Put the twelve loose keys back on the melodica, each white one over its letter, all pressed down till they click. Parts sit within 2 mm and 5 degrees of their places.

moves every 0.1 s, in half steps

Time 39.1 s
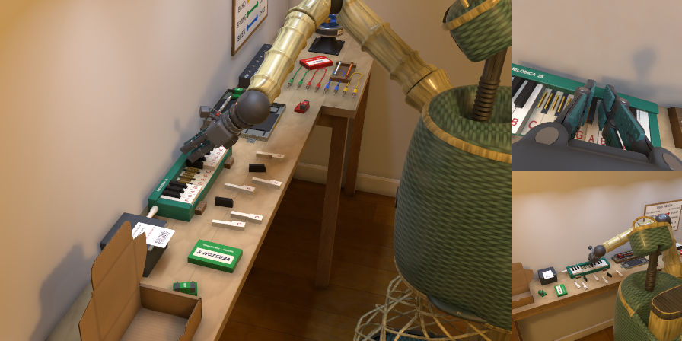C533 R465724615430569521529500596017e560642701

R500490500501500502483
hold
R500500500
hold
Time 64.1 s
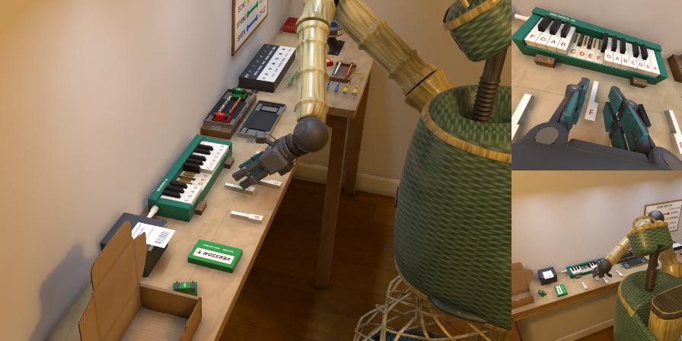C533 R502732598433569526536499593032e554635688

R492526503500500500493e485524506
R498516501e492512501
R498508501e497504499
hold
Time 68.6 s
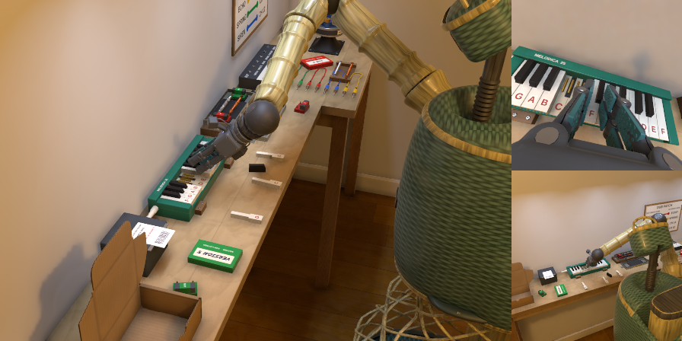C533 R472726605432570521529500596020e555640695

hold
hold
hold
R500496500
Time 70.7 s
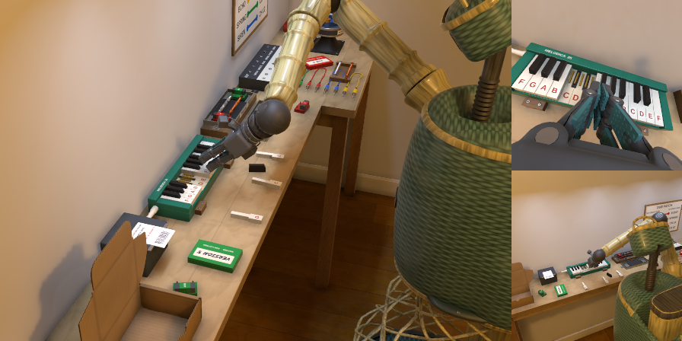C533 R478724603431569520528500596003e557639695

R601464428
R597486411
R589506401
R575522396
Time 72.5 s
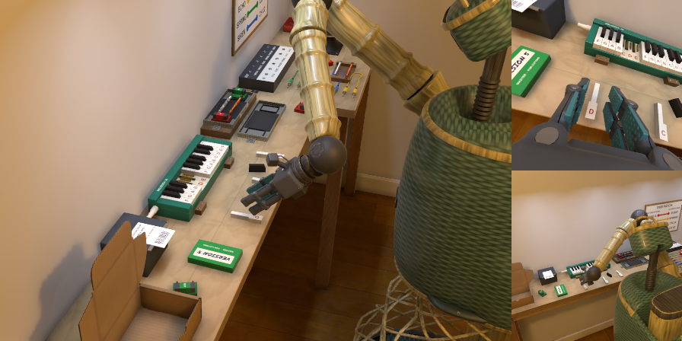C533 R508728565431569521528500596036e542629658

R495516504
R490532508500500500495
R489534506
R492526503500500500492
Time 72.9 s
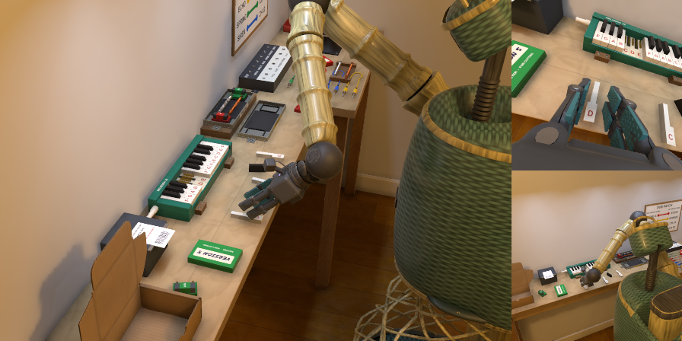C533 R507733567431570521528500596031e540632658

R497516499
R500508500
R500504500
hold
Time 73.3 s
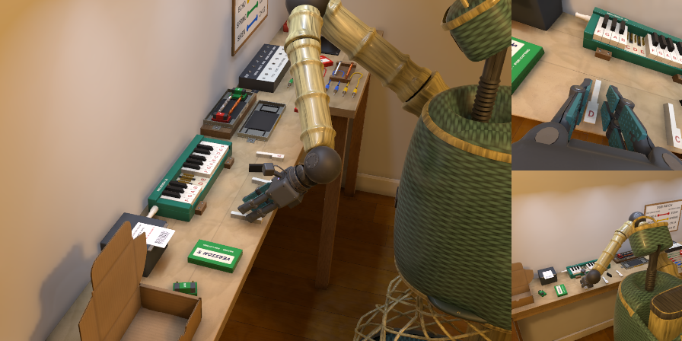C533 R506735567431569521528500596028e539634658

hold
R500498500500500500483
hold
hold
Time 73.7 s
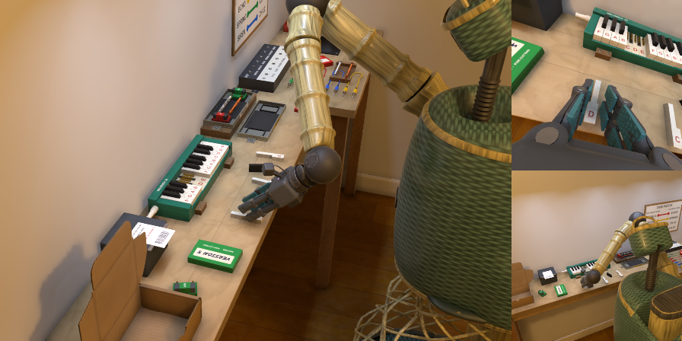C533 R506735567431569521528500596023e539634658

hold
hold
hold
R493474526
R480444554
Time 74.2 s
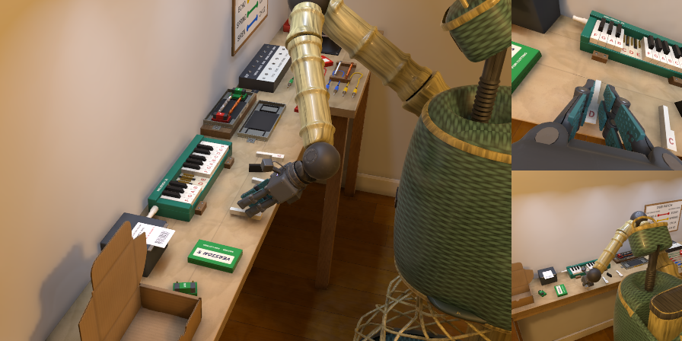C533 R505731570431569521528499596018e540633660

R466426576
R451426582e564488604
R426442576500502500500
R405462567
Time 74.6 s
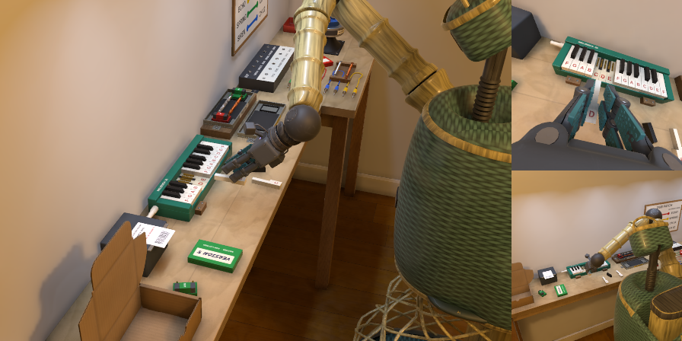C533 R492718587432570520529500596018e553630681

R393488552501502502500
R396508541
R413520530
R435522520
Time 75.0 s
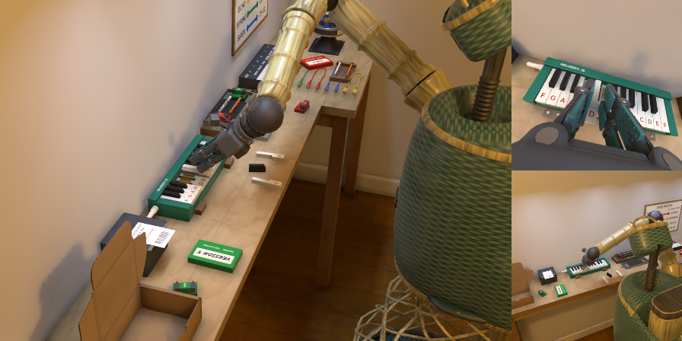C533 R472719595432570521530500596018e553635687

R467516508
R489506500
hold
R501500497
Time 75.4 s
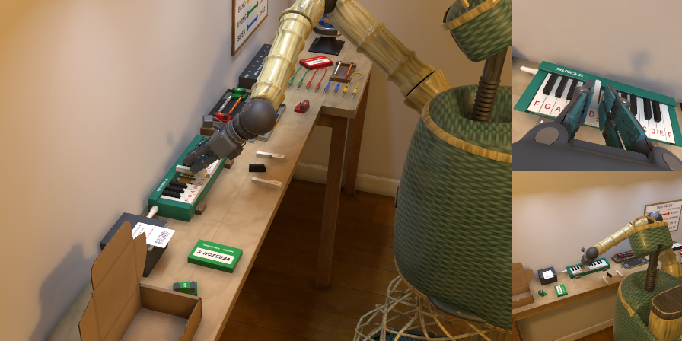C533 R469720596431569521529500596018e552637687

hold
hold
R501500497
hold
R501500497
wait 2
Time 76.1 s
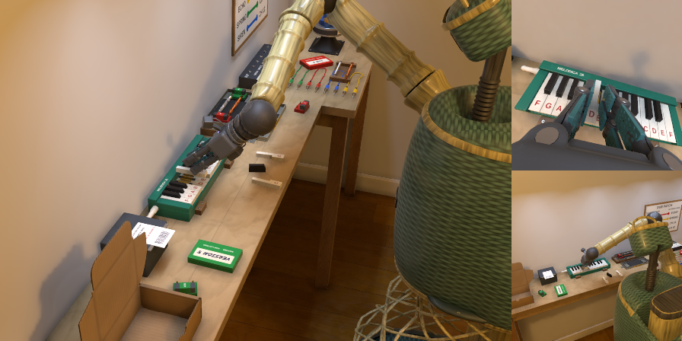C533 R469721595431569521529500596018e551637687

hold
R500502500
R500506500
R500508500
R500510500
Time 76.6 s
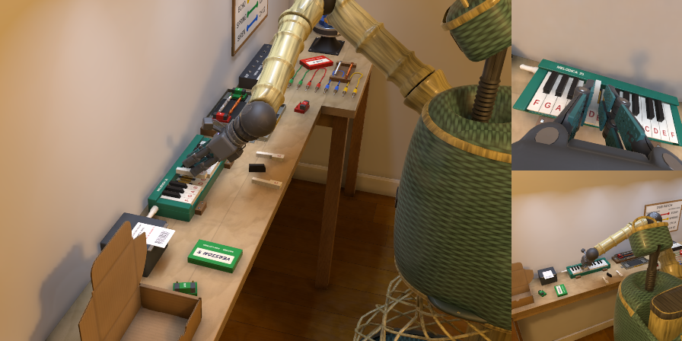C533 R469722596431569521529500596018e551637687

R500512500
R500512500
R500510500
R500510500
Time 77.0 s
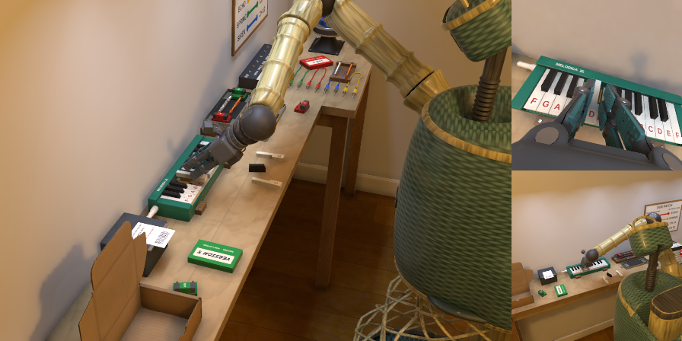C533 R469725596431569521529500596018e550639686

R499510498
R499508498
R500506500
hold
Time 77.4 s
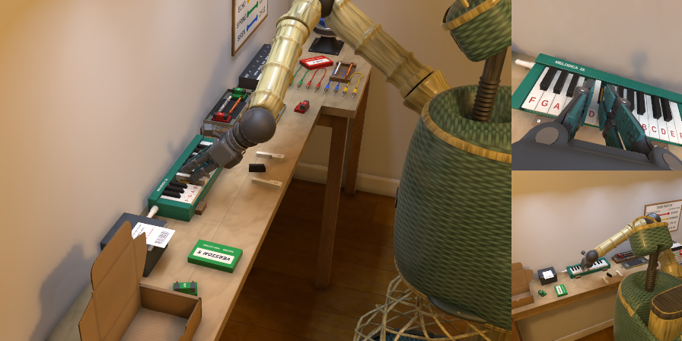C533 R469726596431569521529500596018e549639686

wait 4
R500498500
hold
hold
R500500500
hold
hold
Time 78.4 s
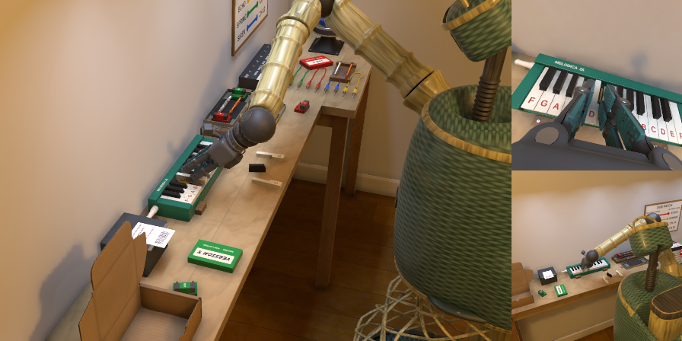C533 R469726596431569521529500596018e549639686

R500500500499500498510
R500500500499500498507
hold
hold
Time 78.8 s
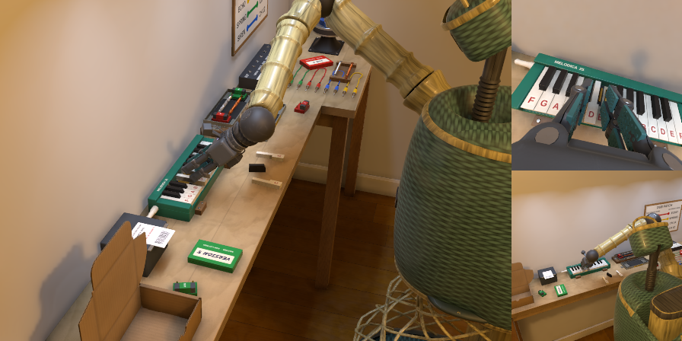C533 R469726596432570521529500596026e549640687

R500496500
R500492500501498502500
R500490500501498502474
R499496498
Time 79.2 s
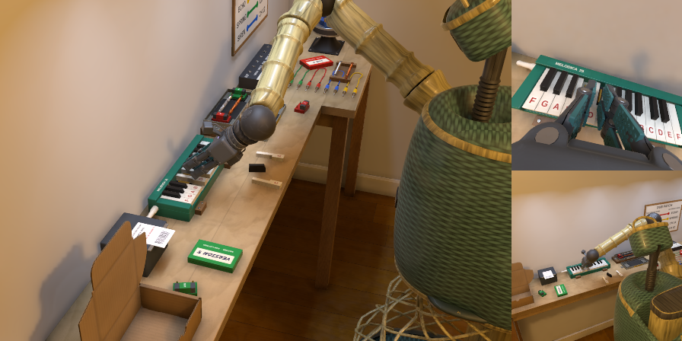C533 R469725596431569520528500596003e550639687

hold
hold
R500502500
R500506500
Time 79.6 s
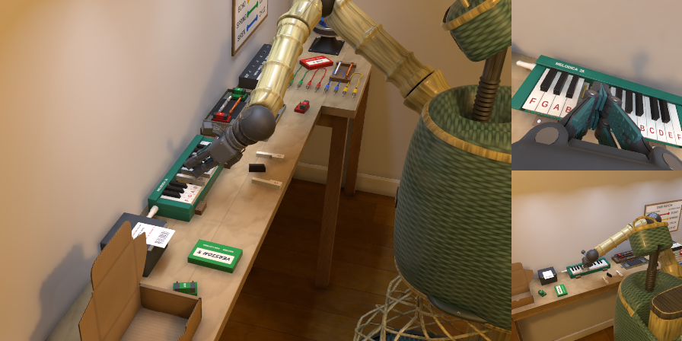C533 R469725596431569520528500596000e550639687

R500510500
R500512500
R500512500
R498510501
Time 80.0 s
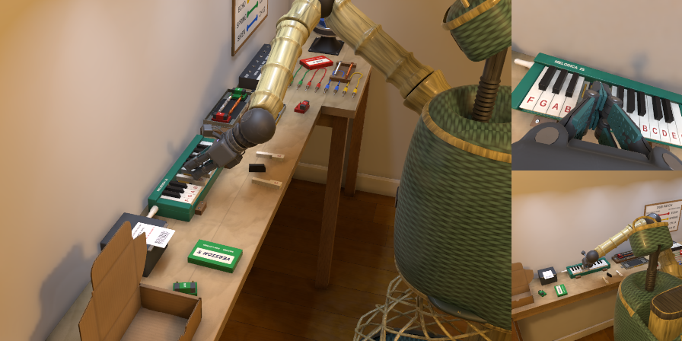C533 R469727596431569520529500596000e549640687

R498510501
hold
hold
R489486470
R478460436502500499540
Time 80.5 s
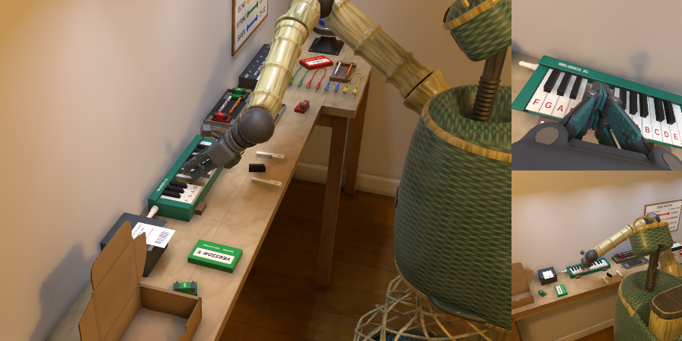C533 R468726594431569520528500596000e548639685

R469442405502500499540
R468440390500498500540e467480416
R466452391498482501537
R463468394499464503500
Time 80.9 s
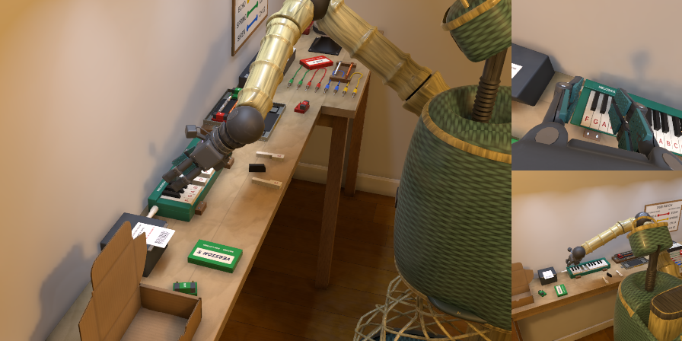C533 R461715572431570517524500597056e542636668

R464480402500450504500
R467490406500444504500
R467496410500442504500
R466500413500440504500
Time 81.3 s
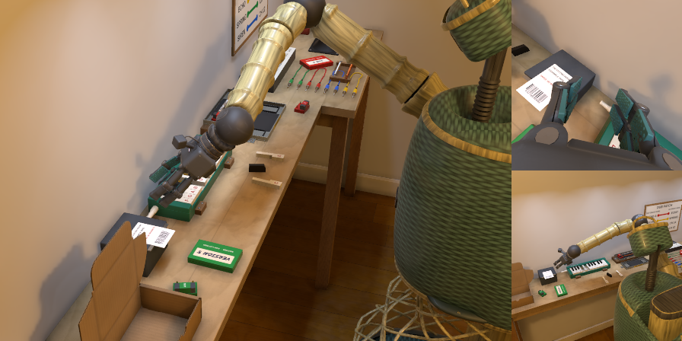C533 R453712549428568486481499598060e538640664

R466502414499440503500
R467500416497440503500
R467500416497440503500e470552494
R465500417497440503500e468554484
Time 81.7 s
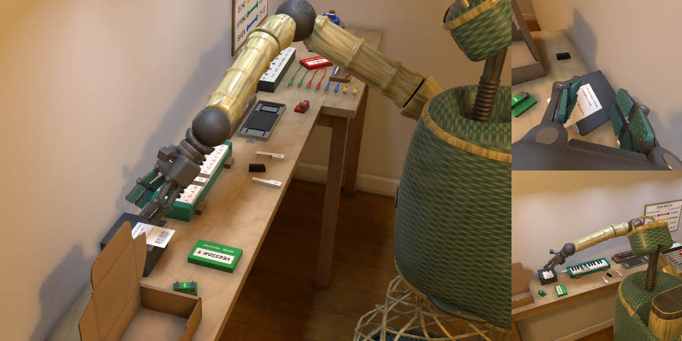C533 R445712531440567457441500581060e532648662

R466502421497446503500e469548473
R468502424497452503500
R467506423497454503500
R463514416496454501500
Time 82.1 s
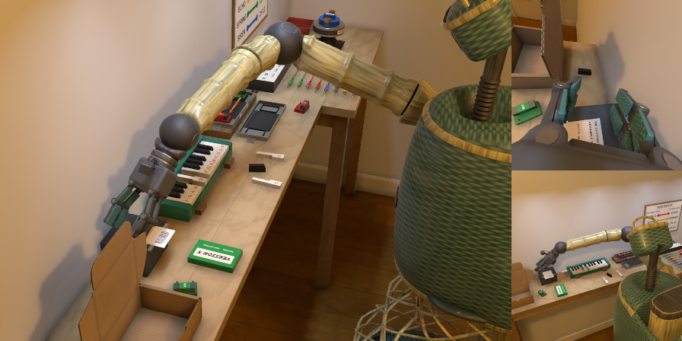C533 R438712513458566437417500555060e524662654

R462522409496460501500
R467528405497474503500
R472534408499488503500
R475538415
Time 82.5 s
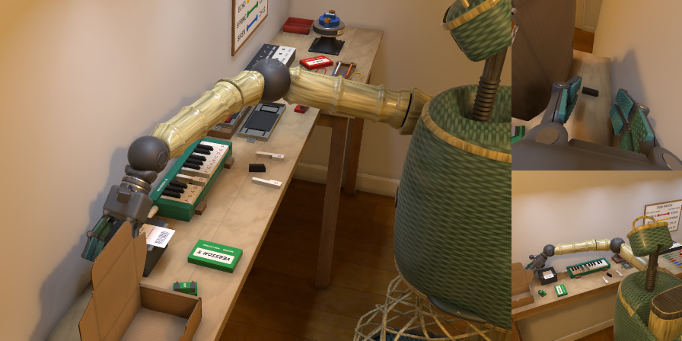C533 R431718494470565430408500540060e515681637

R477540427
R482538445
R489526464
R494512485
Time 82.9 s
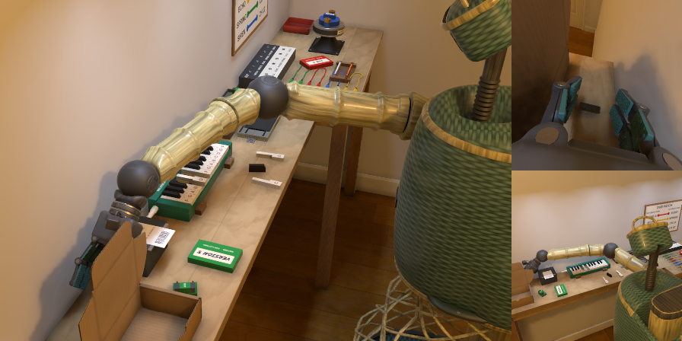C533 R428725483469565430408500540060e514687623

hold
hold
hold
R500518496500498500500
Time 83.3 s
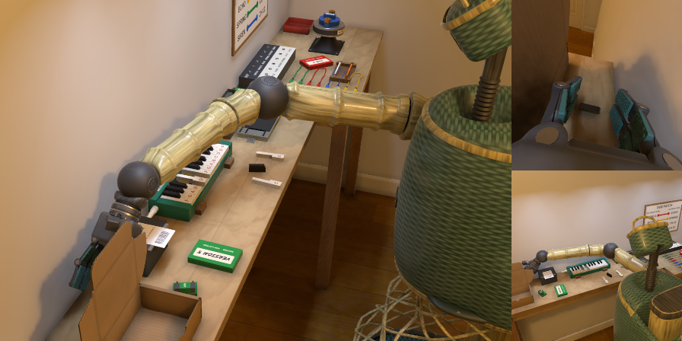C533 R428725483469565430409500540060e514687622

R501532491
R500538489
R499528492498500501495
R500520496
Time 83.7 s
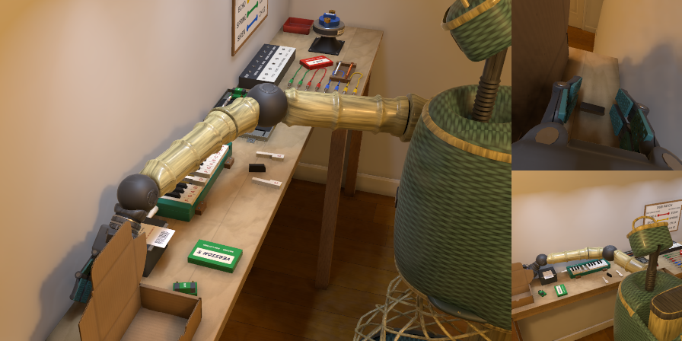C533 R428733481470564430408500540056e513692621

R500512500
hold
hold
R500498500500500500483
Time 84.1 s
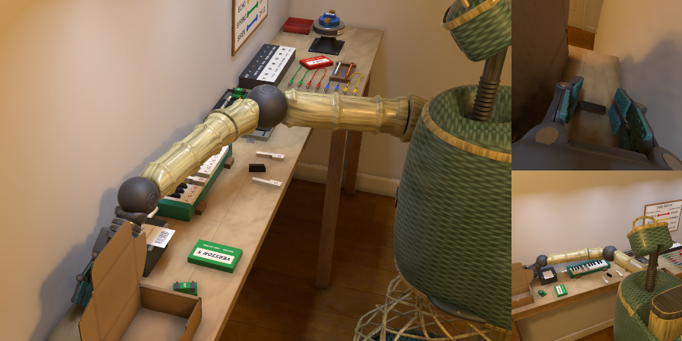C533 R428734481470564429408500540052e513693621

hold
hold
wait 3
R509482520
R517462541
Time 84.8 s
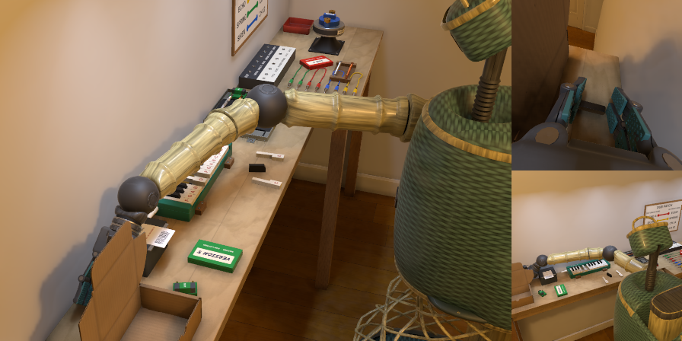C533 R428733481470564429408500540046e513692623

R523446557
R527444561
R527442562
R528440564502504499500
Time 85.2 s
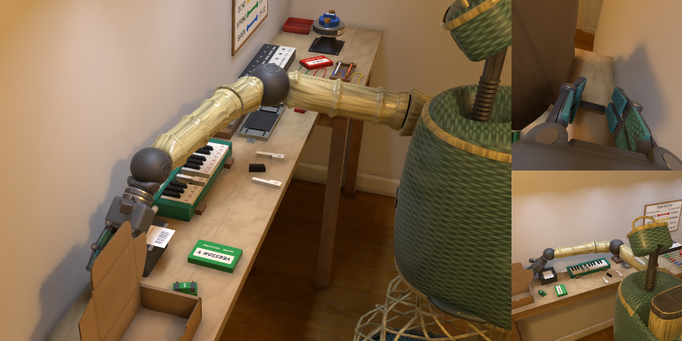C533 R434721495469564430408500540046e515683638

R527444561502514499500
R528450554500526500500e535392549
R534458551500536500500e546370538
R539460554500540500500e554364525
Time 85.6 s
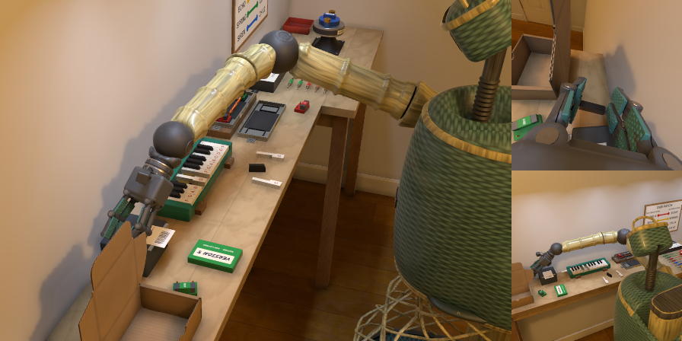C533 R440710507457564436417499556046e522662649

R541470553499542498500e554378514
R542480551501542497500e540422517
R545488547501544497500e528454517
R551496547499550498500e525456506
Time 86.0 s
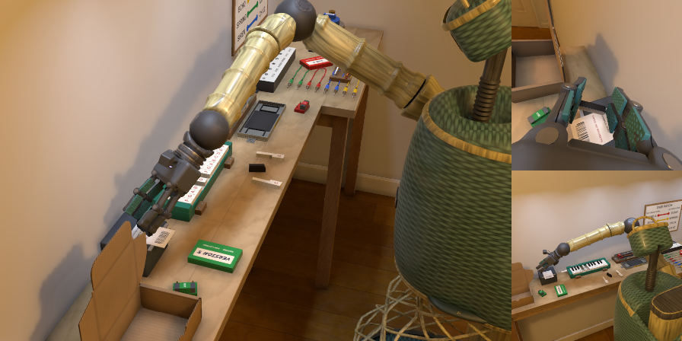C533 R448706517442564450435500576046e532643653

R560502548500556500500e528446490
R569512547502562499500e531432463
R568522545501564497500e527438447
R565528542501564497500e518454440
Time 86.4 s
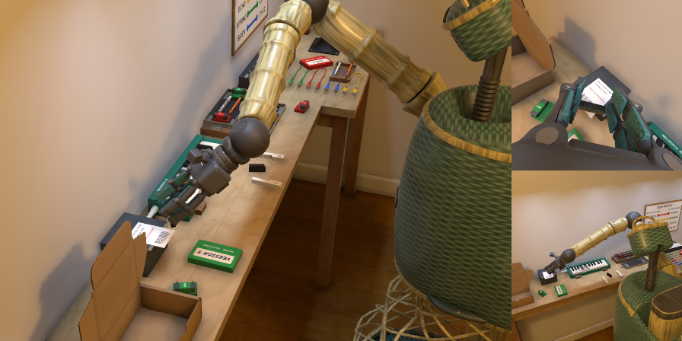C533 R463708529425564482476501597046e538631648

R565532542502562499500e510468435
R562536545502562499500e504476435
R560540548501562497500e500484436
R558546553501562497500
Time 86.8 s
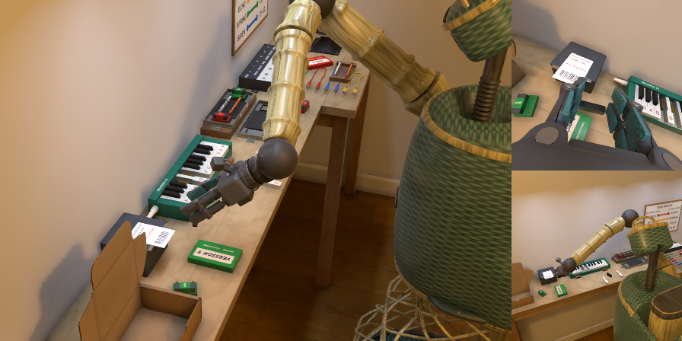C533 R476715539424564515521501598046e540625636

R554552559501560497500
R548558567501554497500
R542564572501544497500
R531560565501526497500
